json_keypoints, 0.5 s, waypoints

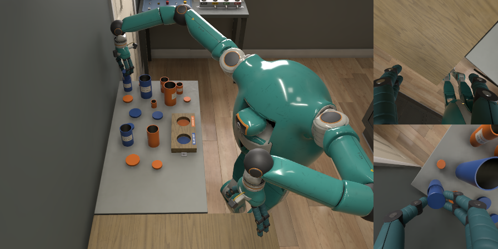R 305 -713 120, -1 1 -100, -10 100 1, 27, tips 0 -23 145, 12 22 146, -12 20 146. L 420 255 228, 0 0 -100, 0 -100 0, 126, tips 0 75 145, 12 -74 147, -12 -74 147. Base. Camera 877 561 1119, -42 -56 -71, -81 59 1
{"right": {"points": [306.4, -714.2, 239.5, 307.6, -736.1, 119.2, 303.1, -689.3, 119.9], "thumb": [0.0, -22.8, 145.1], "index": [11.5, 22.1, 146.3], "middle": [-11.5, 20.4, 146.3]}, "left": {"points": [419.5, 254.5, 348.3, 419.6, 181.5, 228.2, 419.5, 327.6, 228.4], "thumb": [0.0, 75.1, 145.4], "index": [11.5, -74.1, 146.5], "middle": [-11.5, -74.1, 146.5]}, "base": [0.0, 0.0, 0.000]}

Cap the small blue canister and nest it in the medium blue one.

{"right": {"points": [305.9, -714.5, 211.2, 306.4, -728.7, 91.0, 303.4, -697.4, 91.4], "thumb": [0.0, -7.0, 139.8], "index": [11.5, 10.3, 142.3], "middle": [-11.5, 8.8, 142.4]}, "left": {"points": [419.7, 254.5, 348.1, 419.7, 181.6, 228.1, 419.6, 327.7, 228.2]}}
